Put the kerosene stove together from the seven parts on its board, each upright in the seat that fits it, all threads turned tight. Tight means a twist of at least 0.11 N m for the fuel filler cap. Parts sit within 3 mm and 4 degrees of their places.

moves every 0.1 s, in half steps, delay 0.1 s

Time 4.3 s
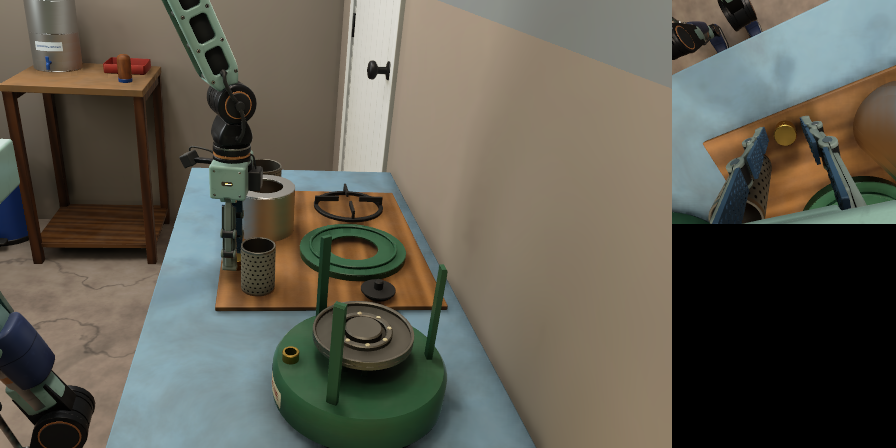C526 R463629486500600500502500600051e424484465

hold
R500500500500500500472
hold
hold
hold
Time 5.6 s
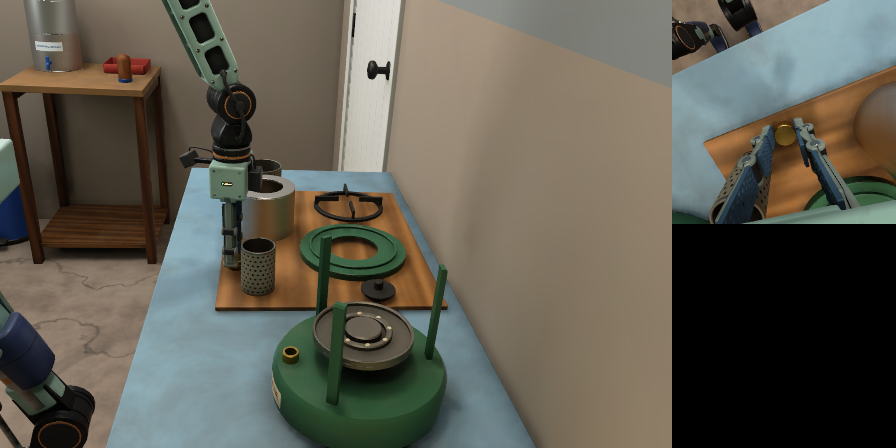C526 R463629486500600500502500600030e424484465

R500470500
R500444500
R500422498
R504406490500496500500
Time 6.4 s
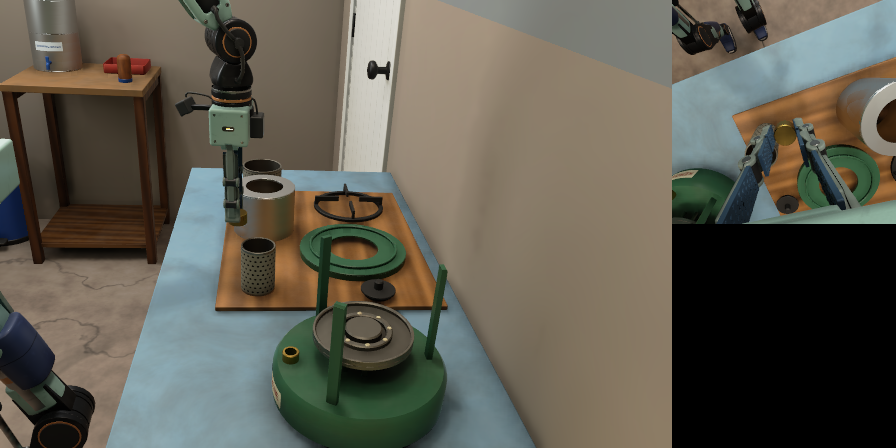C526 R464602481501600500495500600030e411469455

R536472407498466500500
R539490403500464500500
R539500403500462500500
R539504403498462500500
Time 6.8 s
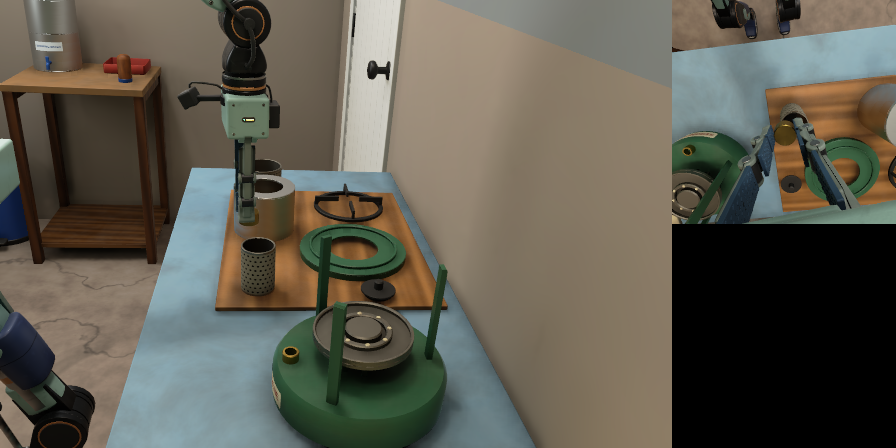C526 R472595462500600500471500596030e410466443

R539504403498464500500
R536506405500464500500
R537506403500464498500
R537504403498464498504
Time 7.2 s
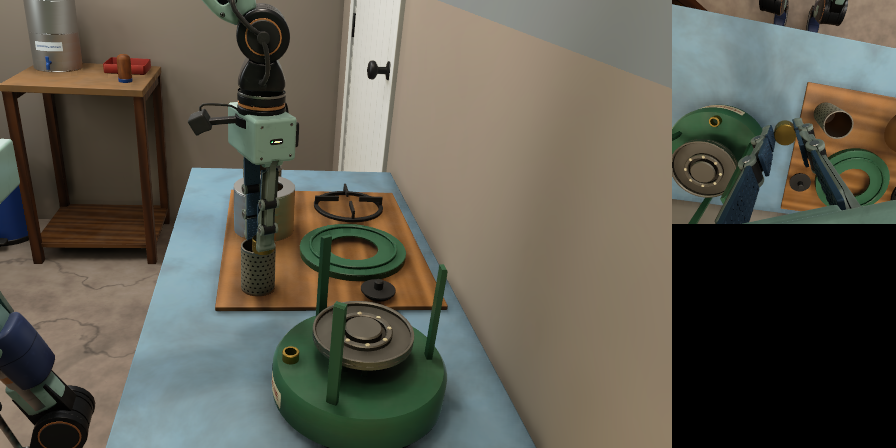C526 R481596438499600501443499582022e416470430

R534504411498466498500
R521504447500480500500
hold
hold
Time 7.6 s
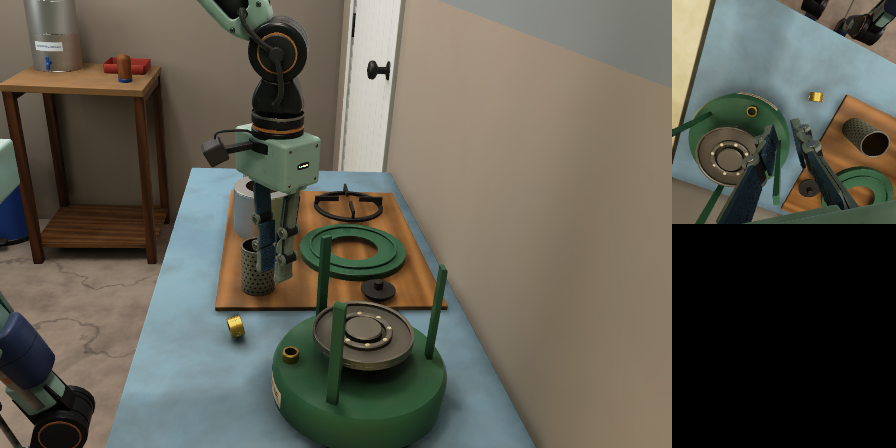C526 R487597423499600501428499569023e419473423

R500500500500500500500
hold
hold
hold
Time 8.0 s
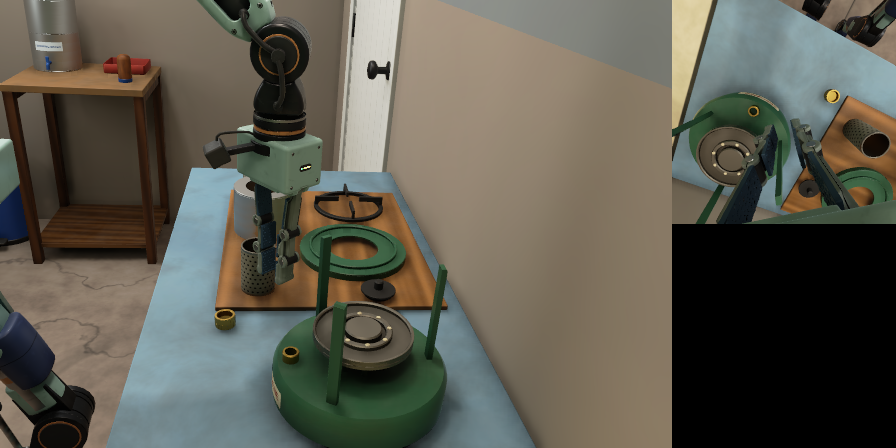C526 R487597423499600501428499569023e419473423

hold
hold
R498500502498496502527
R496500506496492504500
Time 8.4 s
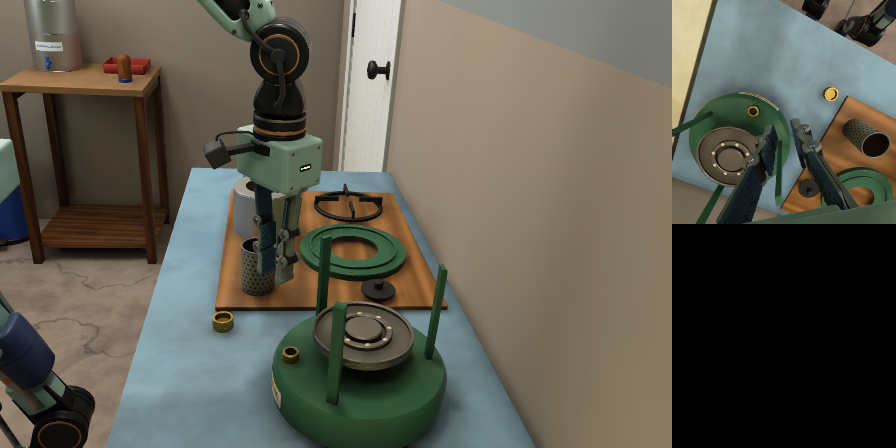C526 R487597423499600501428499569023e420473423

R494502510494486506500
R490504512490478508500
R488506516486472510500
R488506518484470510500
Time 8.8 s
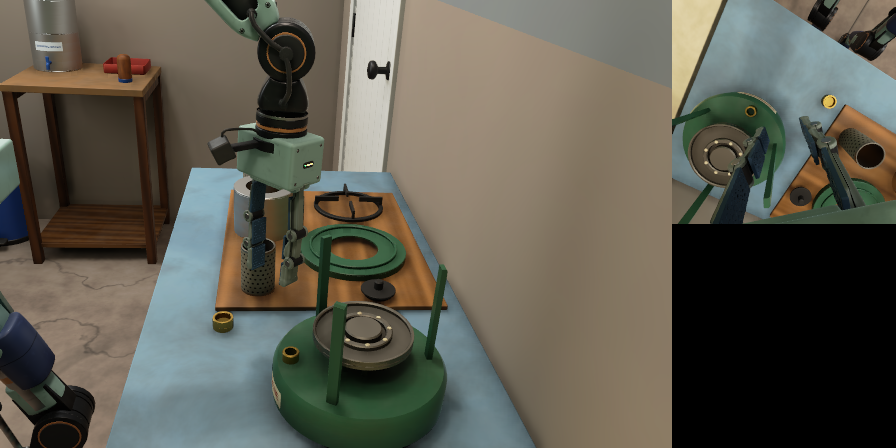C526 R486598424495600495421499561050e421474425

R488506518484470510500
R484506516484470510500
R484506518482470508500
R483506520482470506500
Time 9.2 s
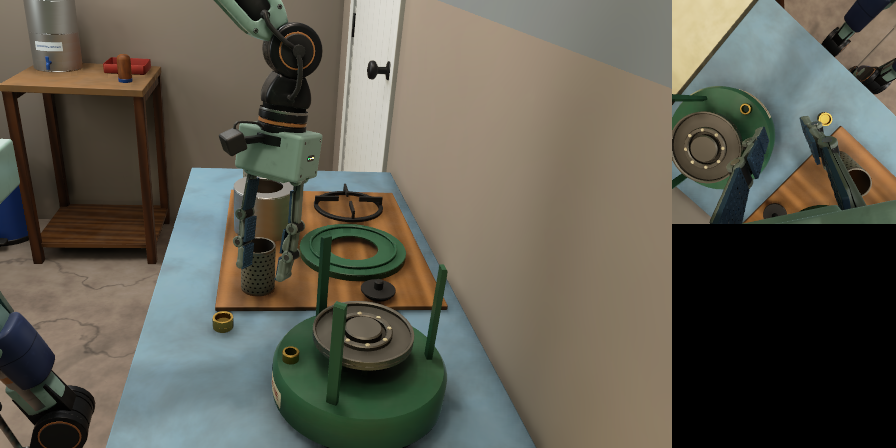C526 R482599428491598480408499539050e423475434

R483506520482470506500
R484506518482470504500
R484508518482470504500
R484506518482468502500
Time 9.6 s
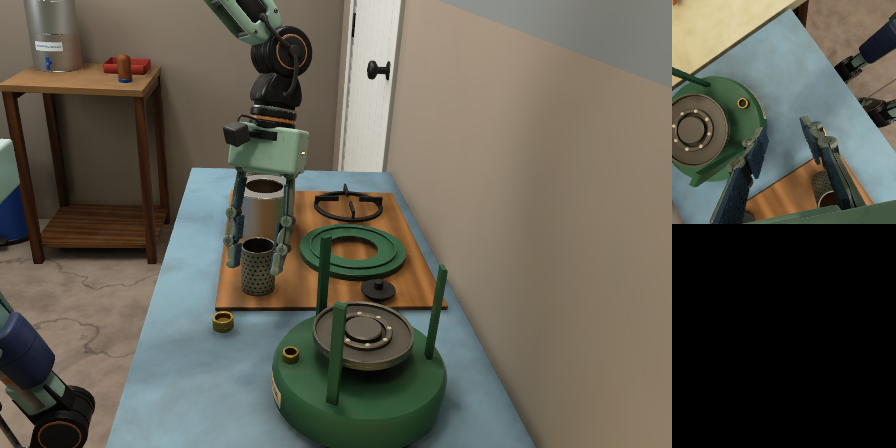C526 R479600432494593465401500517050e422475442

R482506518480468501500
R481506520480470499500
R481508520482470500500
R482506518482470498500
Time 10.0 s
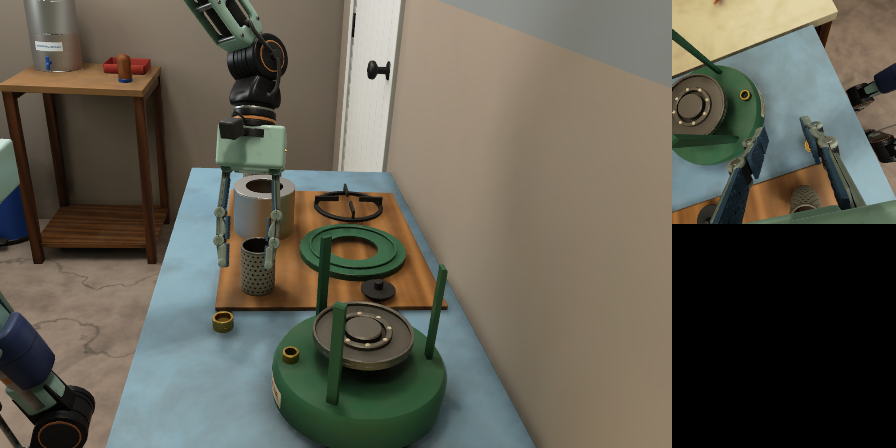C526 R475602436503587451400500493050e420474450

R482506516482470498500
R482508518482470496500
R482512518482470496500
R480512515482470494500
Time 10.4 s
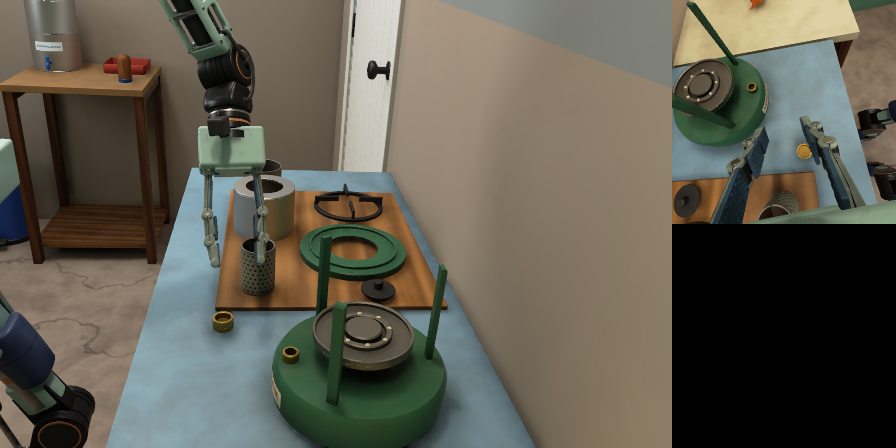C526 R471603440518580442404500471050e417474459

R478516513482468494500
R478520515482470492500
R480528515484470492500
R482538514486472492500
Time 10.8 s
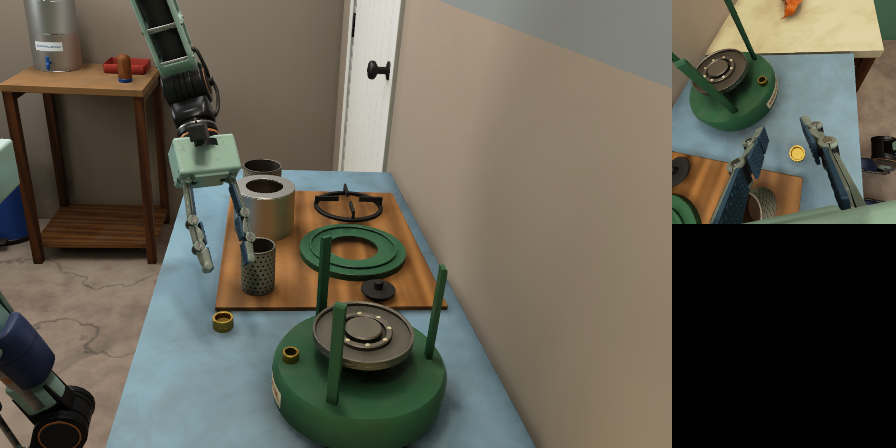C526 R467607443536570438414500449050e414478471

R486554510490478494500
R490562506494488496500
R494554502498494498500
R498536500
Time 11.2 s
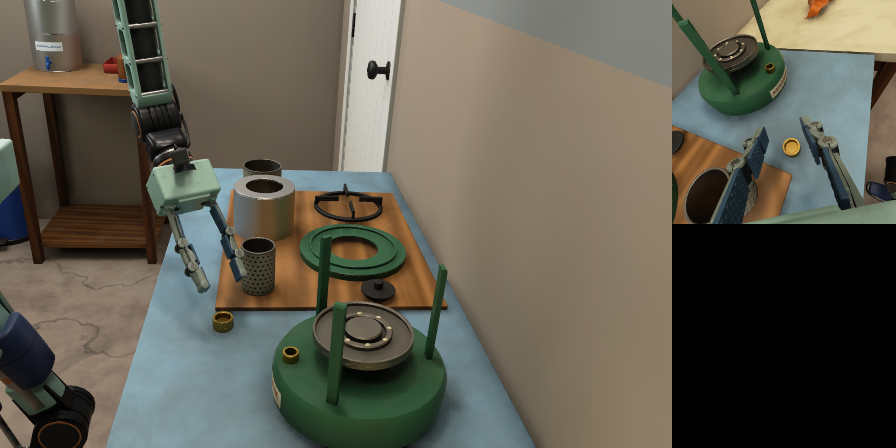C526 R464619445548564440422500438050e418489482

R500516500500500500500
R500504500
hold
hold
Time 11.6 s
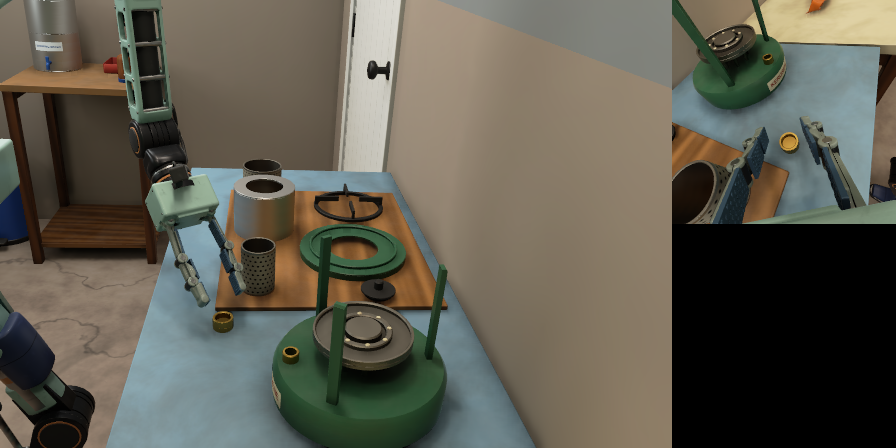C526 R464622445548564440422500437050e419491483

R502510500
R502522500
R502538500
R500544498
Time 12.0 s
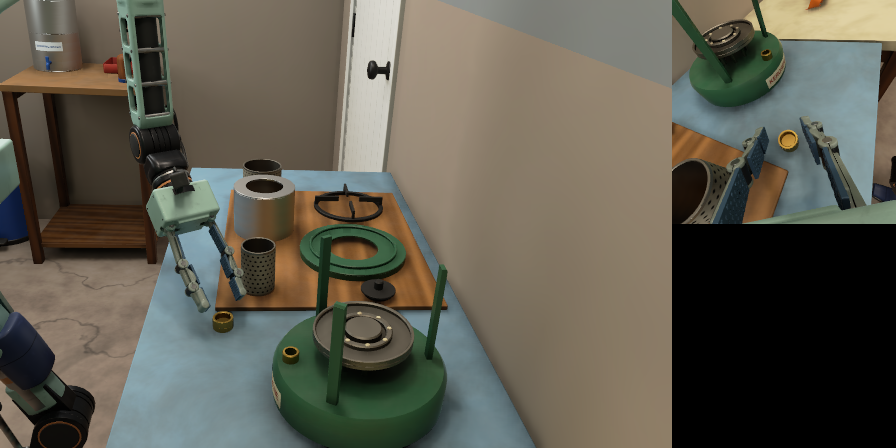C526 R464627445548564440422500438050e421495485

R500540498
R500528500
R500514500
hold
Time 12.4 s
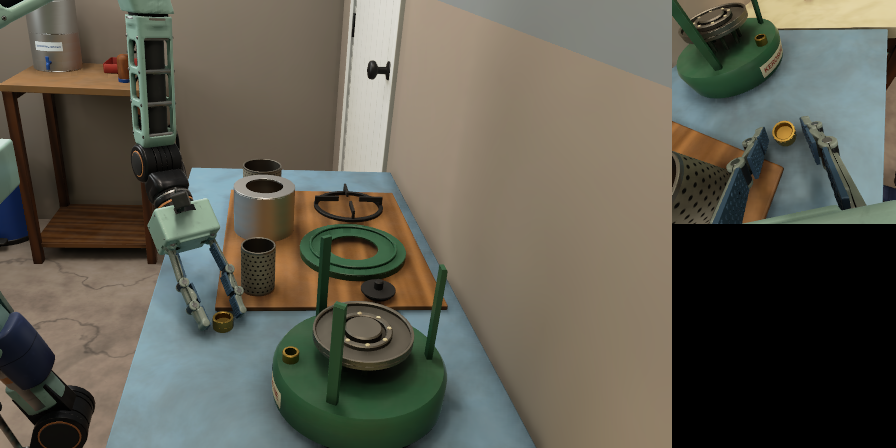C526 R464633445548563440422500438050e424501487

hold
R500500500502500500473
hold
hold
hold
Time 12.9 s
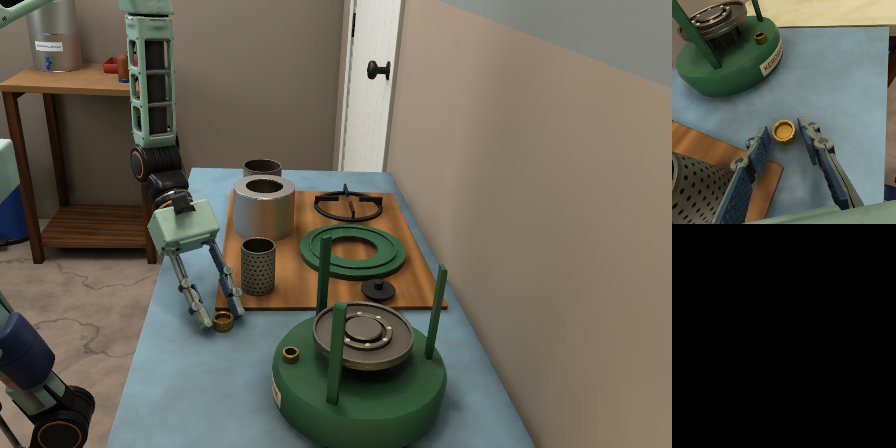C526 R464633445548564440422501437032e424501487

hold
hold
R500500500500500500492
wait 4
R500488502
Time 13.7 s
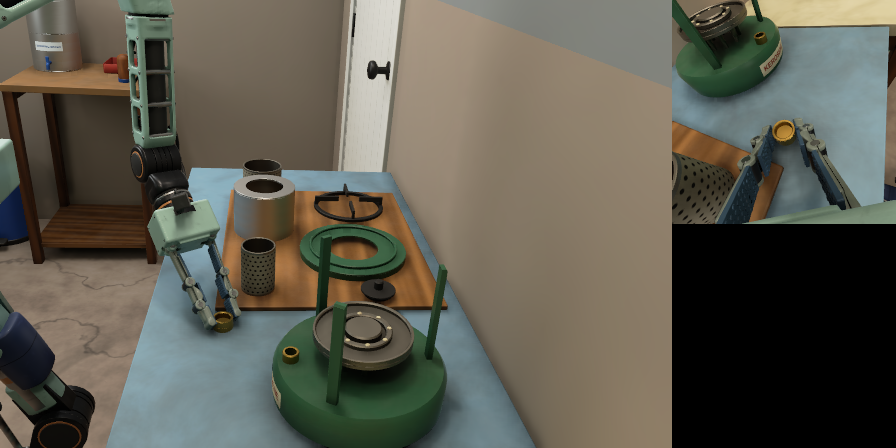C526 R464633445548564440422501437031e424501487

R500474500
R500470494508504506500
R500474486518506514500
R500482482526508519500
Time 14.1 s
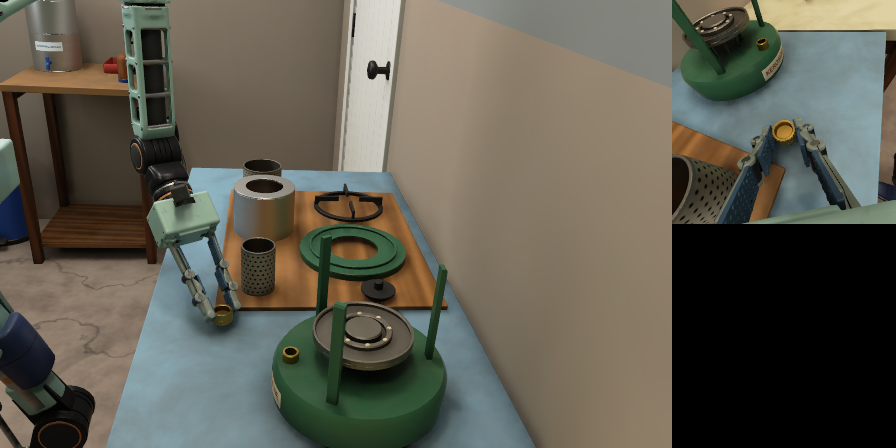C526 R464628444545568442421501439030e423492480

R499488480527508521500
R499494480527510521500
R499496478529510521500
R501498478529508521500
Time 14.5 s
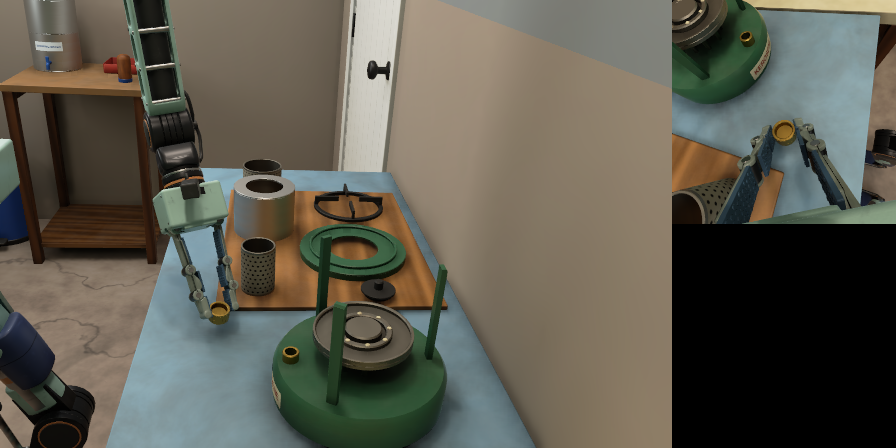C526 R464626439530584455417500444030e423481463

R501498478532508519500
R503498478532508519500
R503498478532508517500
R501500476532508517500
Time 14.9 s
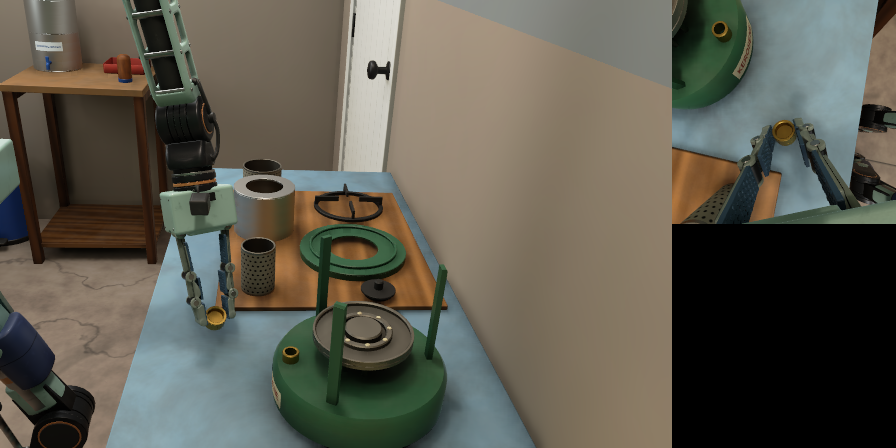C526 R464626435515596475414500450030e425477439

R501500476532508517500
R501500478532508517500
R501500478534508517500
R499500476534508515500
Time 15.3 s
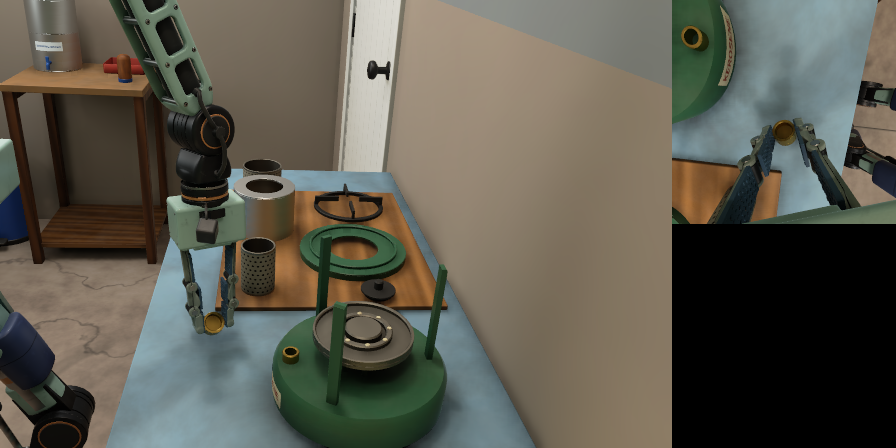C526 R464626430501600497411499455030e424481408

R499502476534510515500
R499502476534510515500
R499504476534508513500
R497504476534508513500
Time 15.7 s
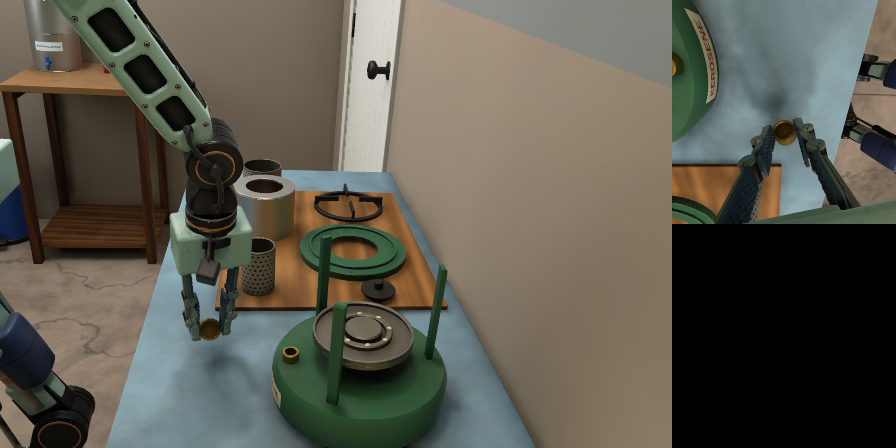C526 R463626424490597522408499461030e418493383

R497504476532508513500
R499504476532508513500
R497506478534508511500
R497510478532508511500
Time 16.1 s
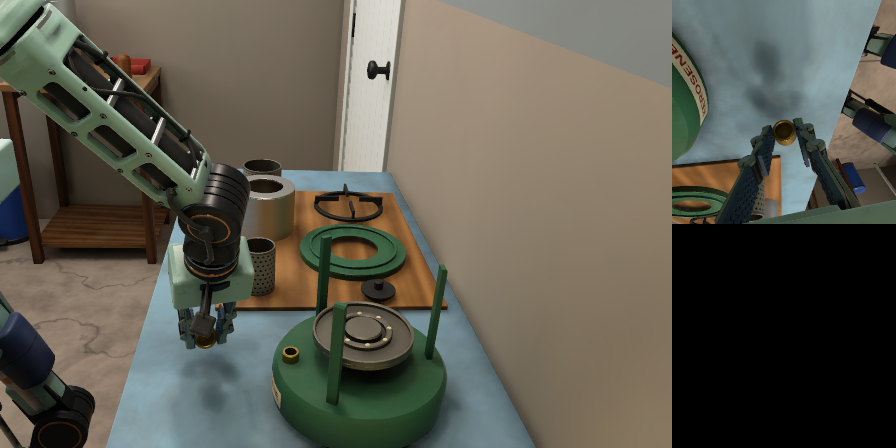C526 R463627420483587546406499467030e412508367

R497516480528508509500
R498522490518504506500
R498524496508502502500
R498520498
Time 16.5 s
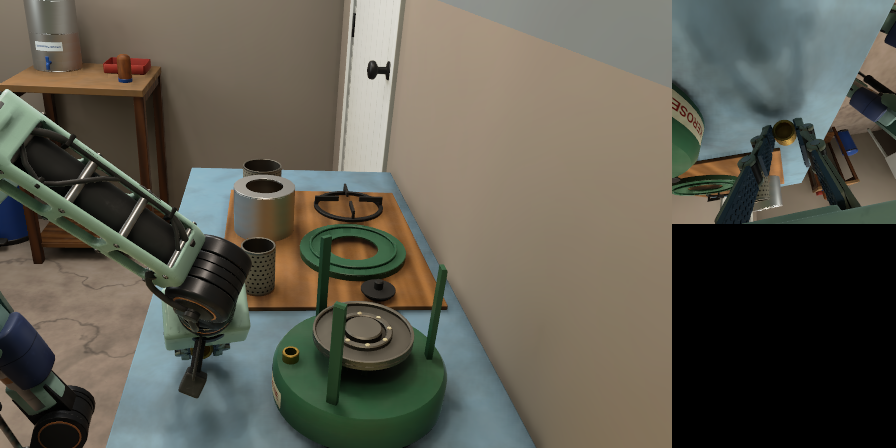C526 R462631416481577561404499470030e410520360

R498516498
R500508500500500500500
hold
R500500500
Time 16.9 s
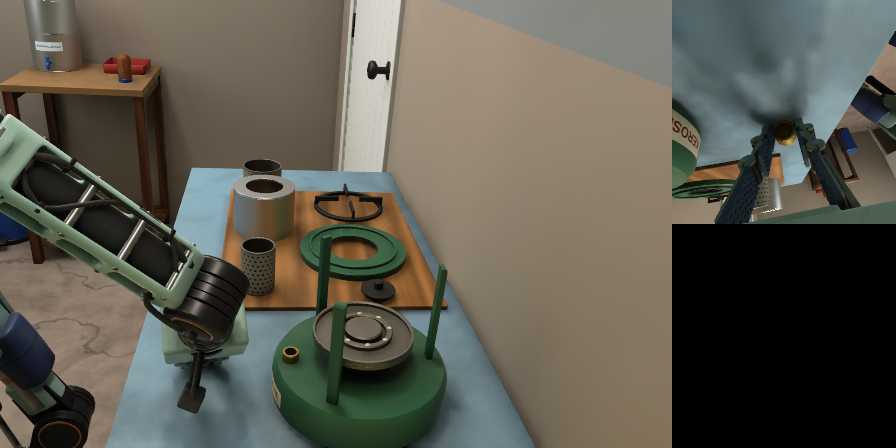C526 R462633416481576562404500471030e411522360

hold
R500500500500500500518
hold
hold
hold
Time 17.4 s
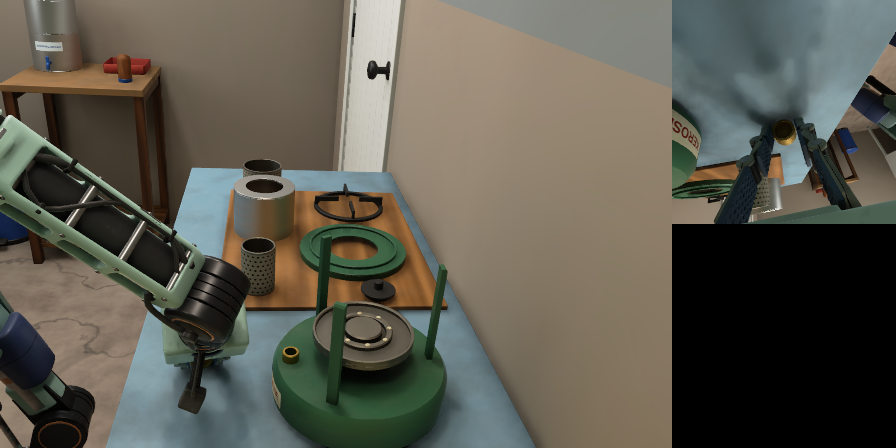C526 R462633416481576562404500471038e411522360

hold
hold
hold
R500500500496500500500
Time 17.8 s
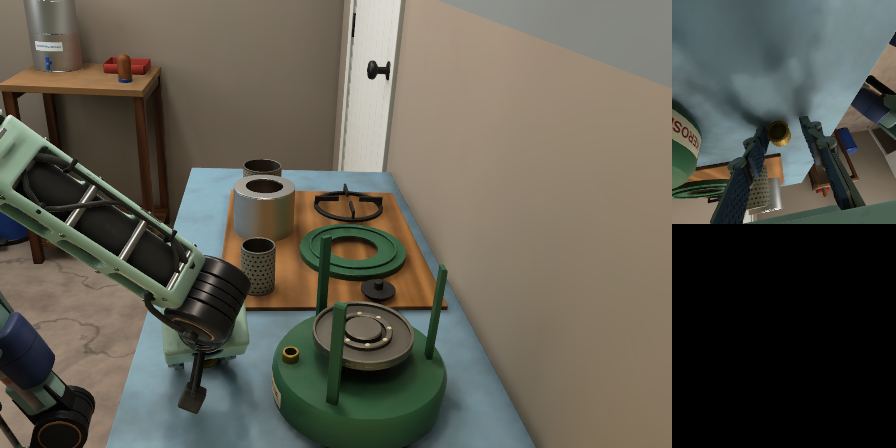C526 R462633416481576562404500471049e411522360

R500498502490500498500
R500494504482500494500
R498492506474500491500
R500490506466500491500
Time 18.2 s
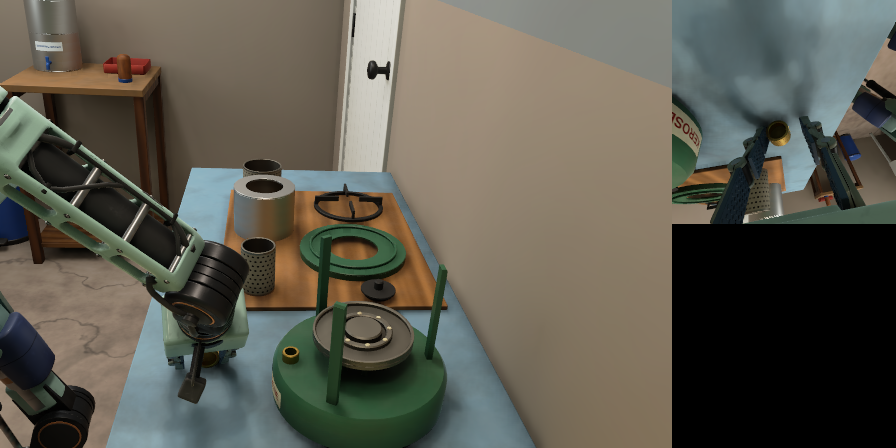C526 R462633417484583554404500471049e412513364

R500492506464500491500
R498494506464500489500
R498496506464500489500
R498496508462500489500
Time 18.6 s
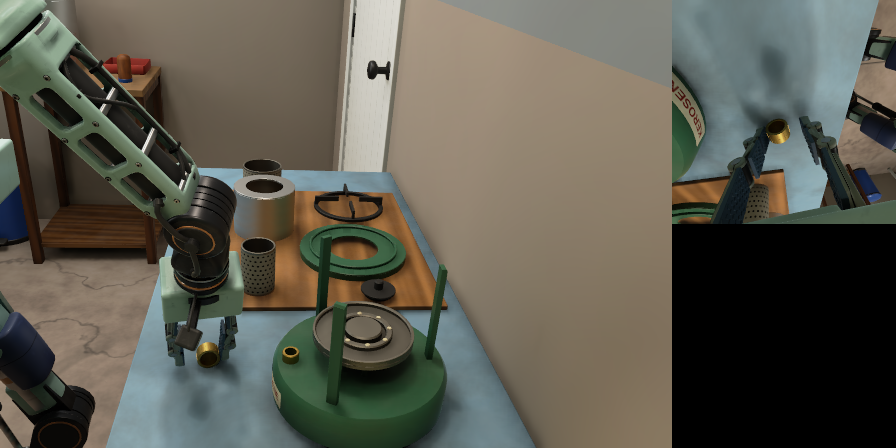C526 R462631418490594533404500471049e415499375

R498498508462500491500
R498498508464500491500
R498500506464500491500
R498500506462498489500
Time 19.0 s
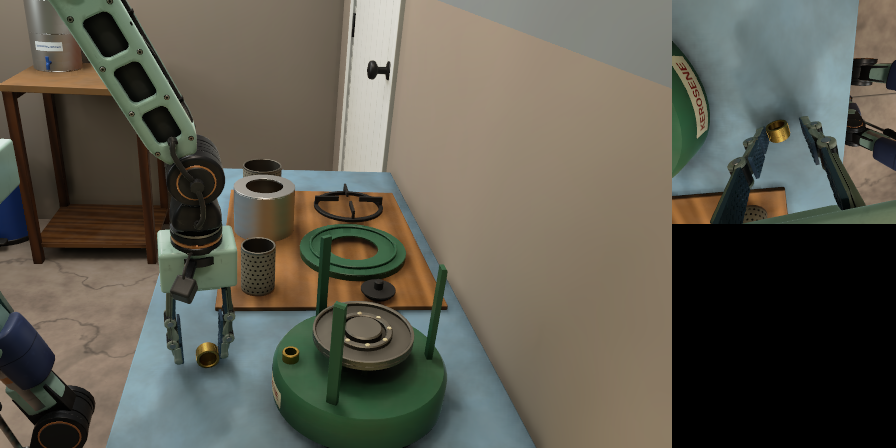C526 R462631419499600504404500472049e425483406

R498500508462498489500e524480649
R496500508464500491500e518494641
R496502504464502491500e514506646
R498502504462500491500
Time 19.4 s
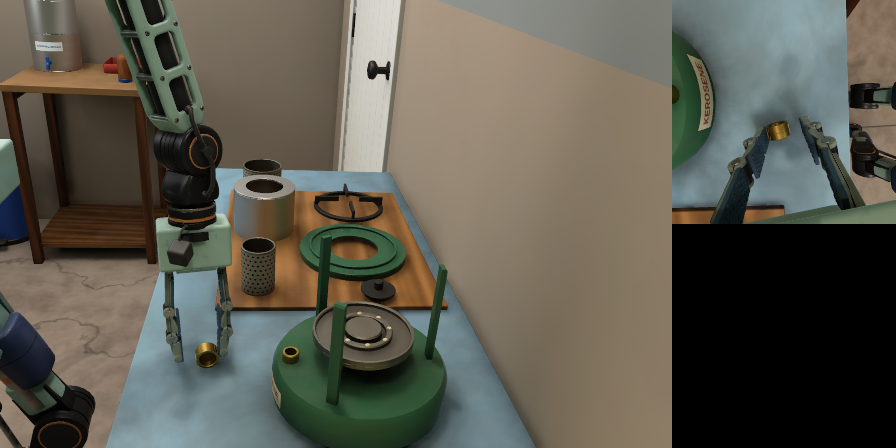C526 R461631420507597478404500472049e429480437

R498504504460500491500
R498502502460500489500
R498502502460500489500
R500504504460500489500
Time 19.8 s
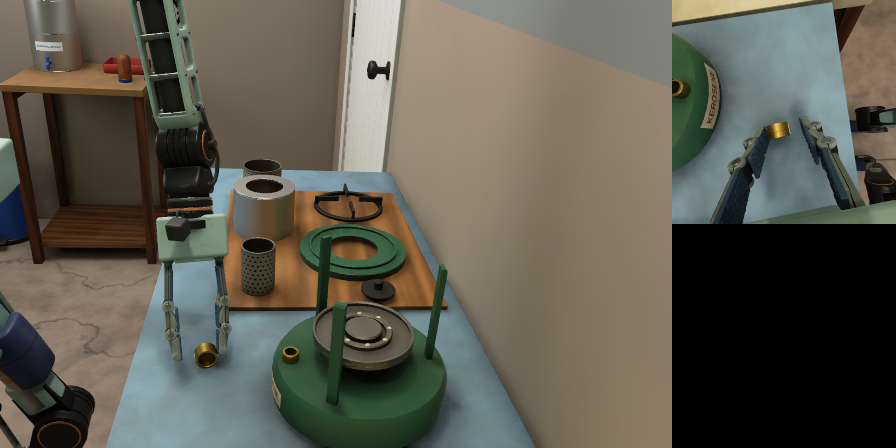C526 R461631421514587452404500472049e428488466

R500506504462500489500
R498506502462500489500
R498506502462498489500
R498506502466498489500
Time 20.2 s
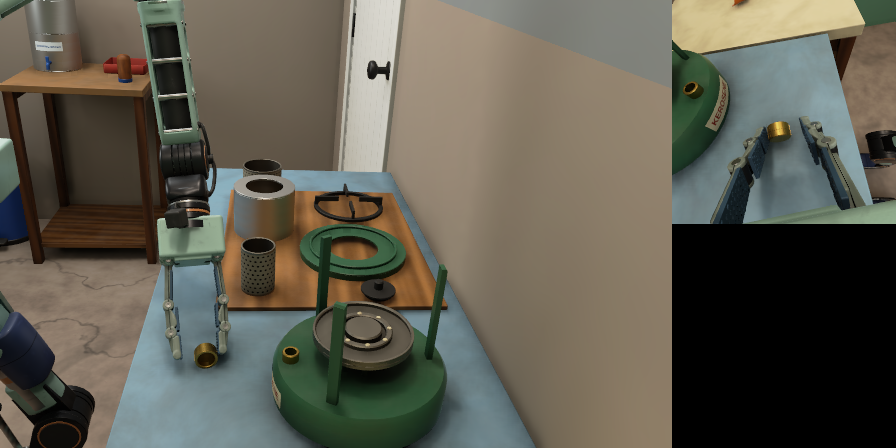C526 R461632422520571433404500472049e427498480

R498508502468500491500
R500506502476500493500
R500504502486500496500
R498502500494500498500
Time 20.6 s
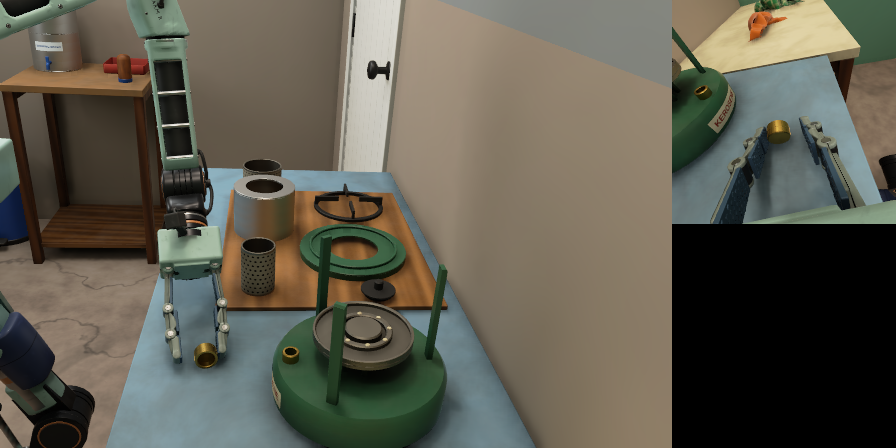C526 R461633423525551418404501471049e426513493

R498502498498500500500
hold
hold
R500500500500500500474
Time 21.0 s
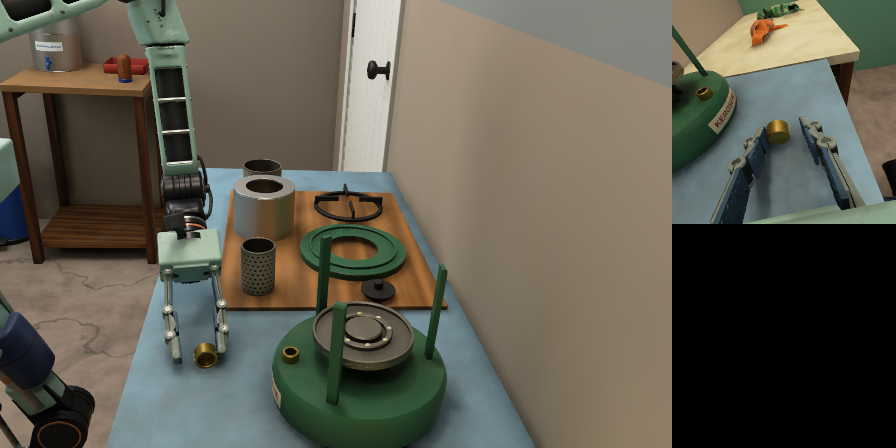C526 R461633423525550417404500471049e426514493

hold
hold
hold
hold
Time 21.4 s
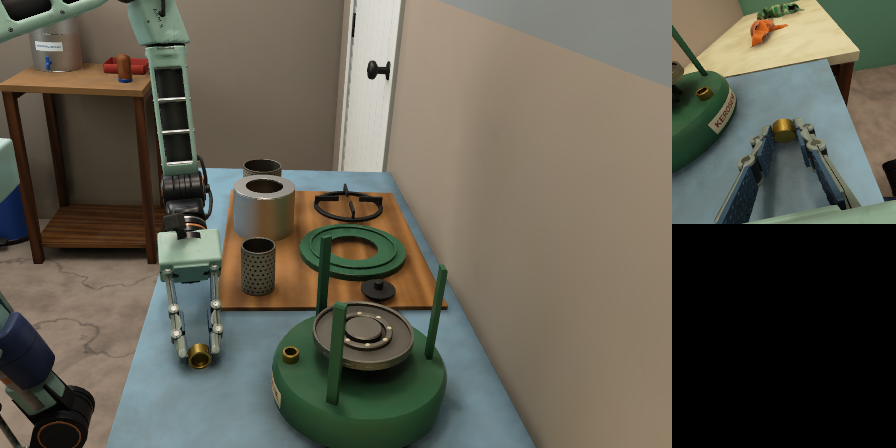C526 R461633423525550417404501471030e426514493

hold
hold
hold
R502488500
R502476500504502502500
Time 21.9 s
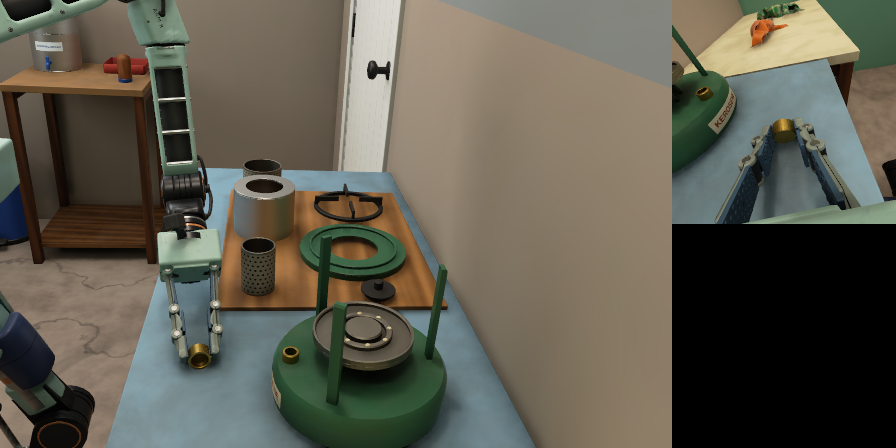C526 R461633423525550417404500471030e426514493

R504466498514508504500
R506462498522514505500
R508460498528518505500
R508460496530520507500
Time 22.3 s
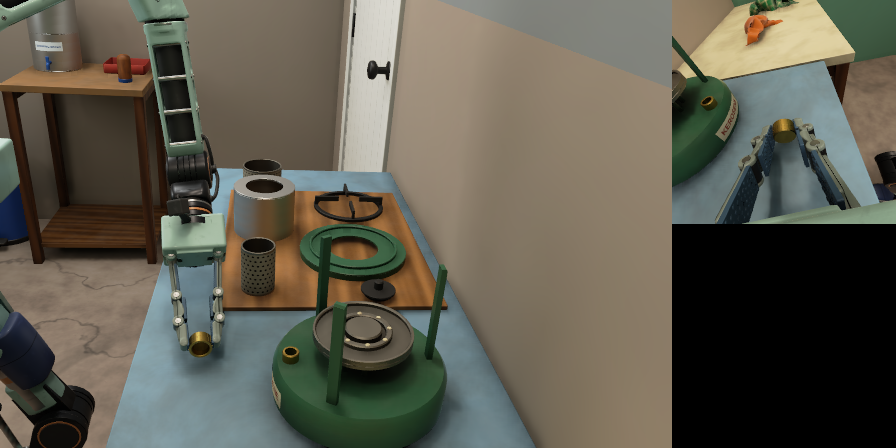C526 R462626423518560422402501478030e426497481

R510464494532520507500
R512466492532520505500
R514468492532522501500
R516470492532522501500
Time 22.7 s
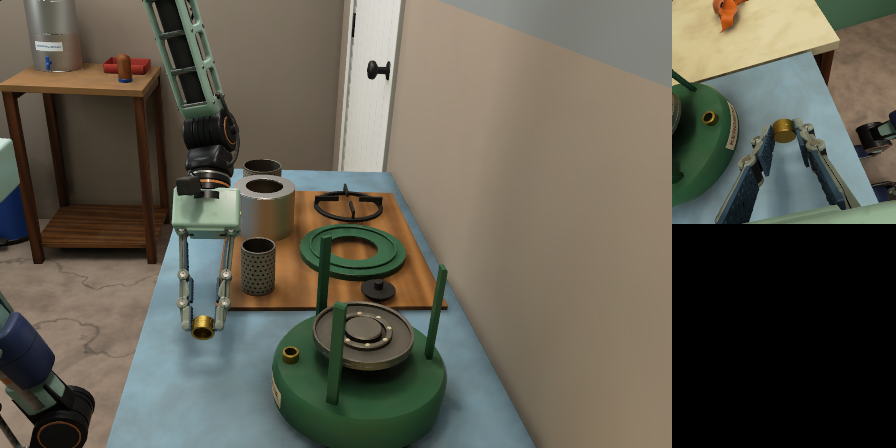C526 R464618421504577437400500493030e426482460

R518476490530522501500
R520480489530524499500
R522482489530524497500
R522484489530524497500
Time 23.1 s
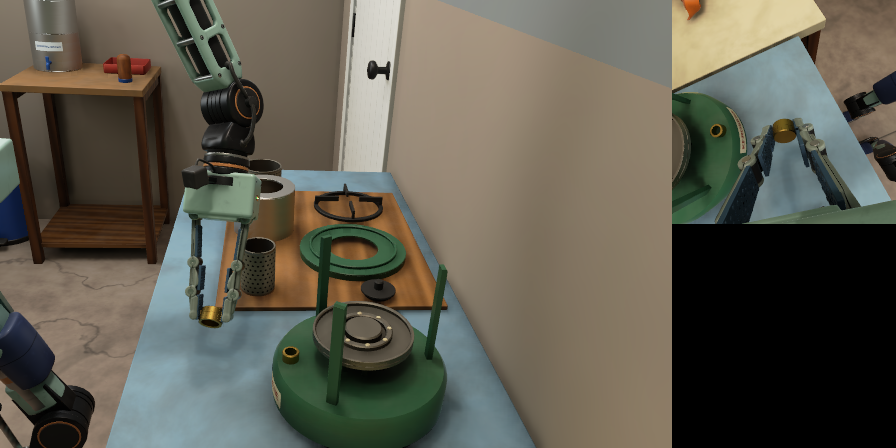C526 R467613419495590456401500511030e424476443

R522488489530524495500
R526490487528524493500
R526492485528526493500
R526496485528526491500
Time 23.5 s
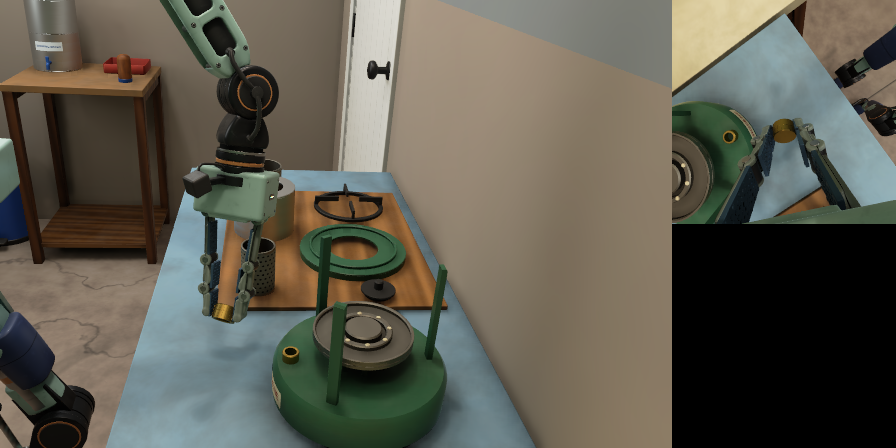C526 R473610417493597478404500529030e422474428

R526498487526526489500
R526496487526526489500
R526496487524526487500
R526498485524526485500
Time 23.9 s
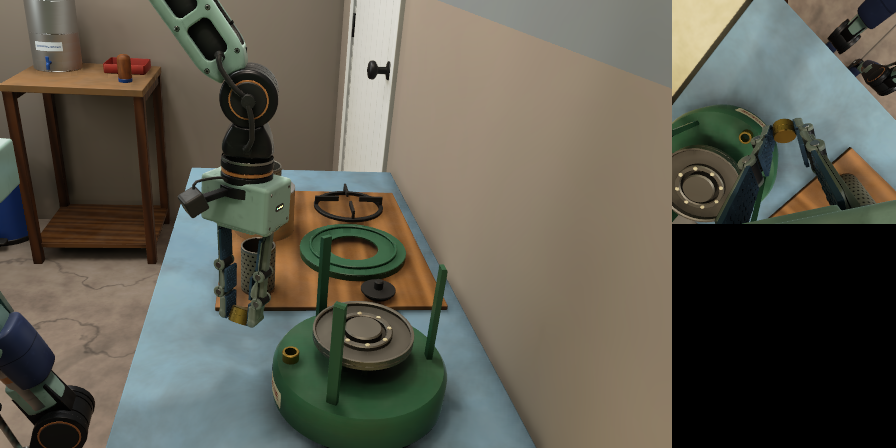C526 R479609414499600499412500547030e420475416

R524498487524526485500
R524496487524526483500
R524498487522524483500
R524498489523526481500
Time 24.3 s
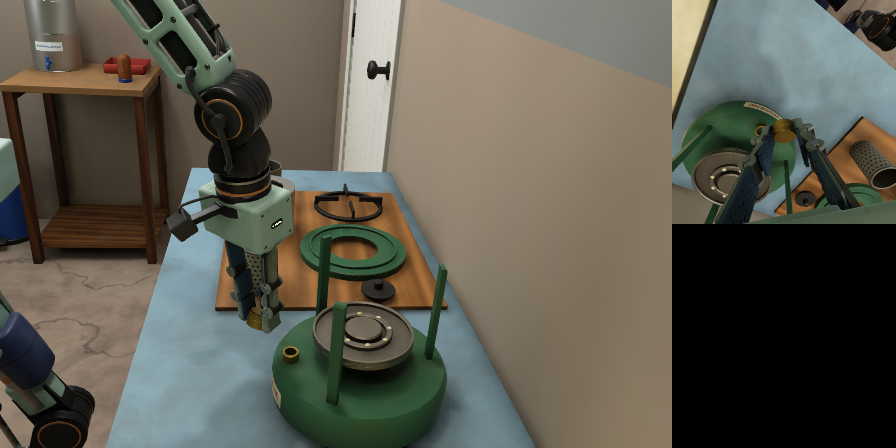C526 R484609411512598515423500563030e416476404

R524498489521526481500
R524498489519526478500
R522500491519524480500
R520498491516520482500
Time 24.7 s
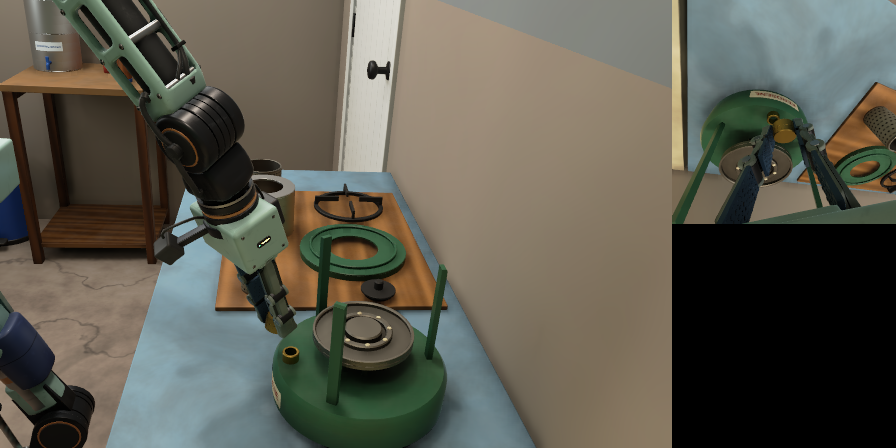C526 R489609409528593524434500575030e412478394

R514498492510514486500
R508498496506510490500
hold
R500500500
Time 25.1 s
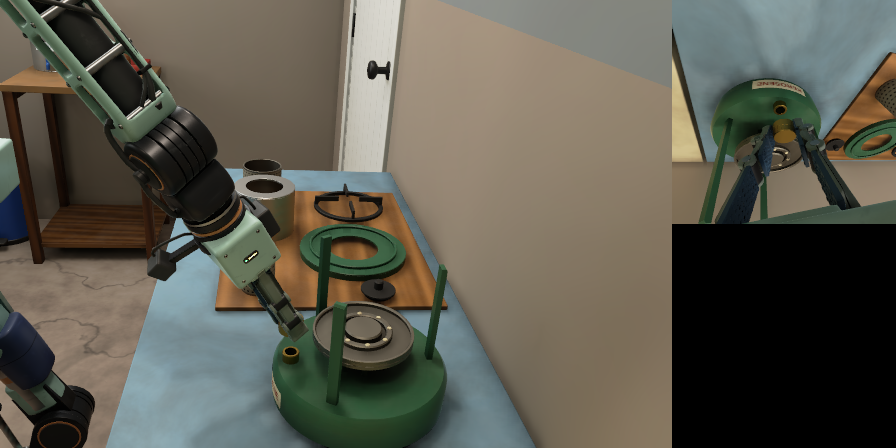C526 R492608408541587528444499583030e407481384

hold
hold
R500512500
R500522500500500498500
R500532500
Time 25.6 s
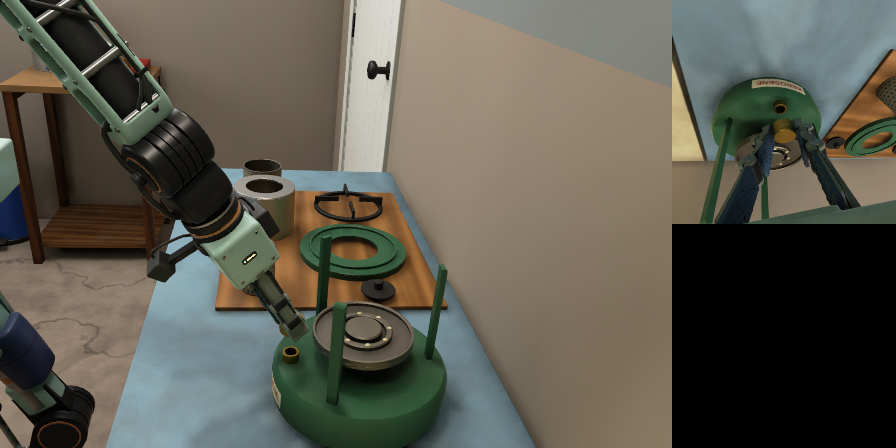C526 R492610408541587528444499583030e407483383

R498534500
R500528498
R500522498
R500516500
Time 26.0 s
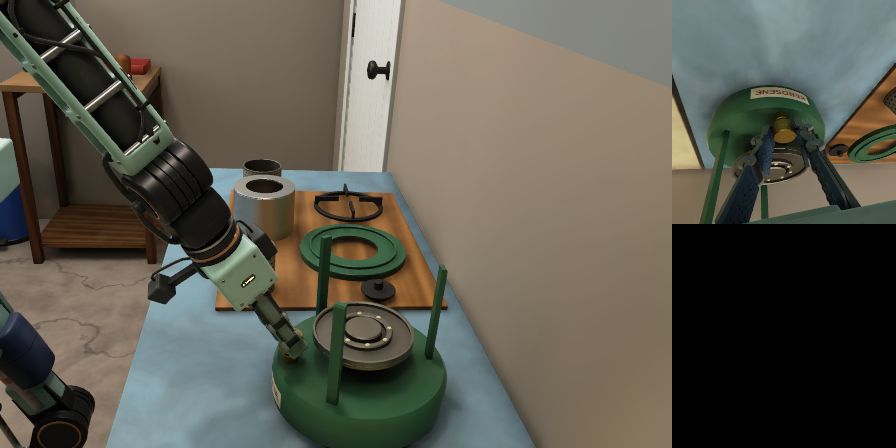C526 R492617407541586529444499583030e410488379

R498514502
R498508500
hold
hold
